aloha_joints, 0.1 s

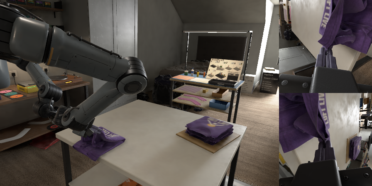R joints 71 24 -136 115 35 -83 7, 432 -78 131, 79 1 -61, 61 0 79, 4. L joints 67 20 -116 112 -67 -84 92, 428 81 129, 79 1 -61, -61 -1 -79, 3. Torso joints 535. Base. Camera -127 -750 577, 76 58 -29, 61 -80 1
[1.173, 0.348, -2.020, 1.946, -1.178, -1.471, 1.604, 0.04, 1.239, 0.420, -2.378, 1.999, 0.606, -1.451, 0.117, 0.04, 0.535, 0.000, 0.000, 0.000]

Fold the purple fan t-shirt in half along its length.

[1.170, 0.307, -2.096, 1.918, -1.129, -1.515, 1.636, 0.00, 1.276, 0.319, -2.509, 1.965, 0.651, -1.488, 0.218, 0.01, 0.535, 0.000, 0.000, 0.000]
